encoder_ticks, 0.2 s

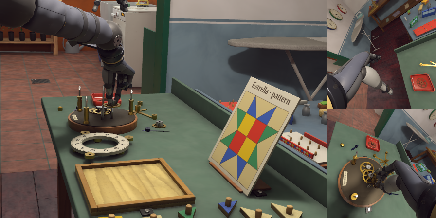R joints 59 81 -77 107 97 -40 -23, 472 -341 884, -2 4 -100, 74 67 1, 9, tips 15 34 125, 25 57 126, 6 59 125, -10 43 56, -22 42 51. L joints 84 6 -61 78 43 -98 57, 630 -25 1109, 0 0 -100, -100 0 0, 96, tips 15 12 123, 21 -106 124, 4 -106 125, -13 -107 122, -28 -104 102. Torso joints 696. Base. Camera -137 -1465 1230, 55 79 -28, 83 -56 5
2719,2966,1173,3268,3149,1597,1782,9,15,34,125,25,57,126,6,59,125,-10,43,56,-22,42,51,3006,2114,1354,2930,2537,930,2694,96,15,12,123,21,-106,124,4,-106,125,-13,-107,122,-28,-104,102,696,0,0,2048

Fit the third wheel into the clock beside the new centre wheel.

2712,2966,1171,3262,3161,1608,1766,0,18,51,119,22,48,123,6,52,122,-10,44,55,-22,42,51,3005,2114,1354,2931,2537,930,2695,96,15,12,123,21,-106,124,4,-106,125,-13,-107,122,-28,-104,102,696,0,0,2048
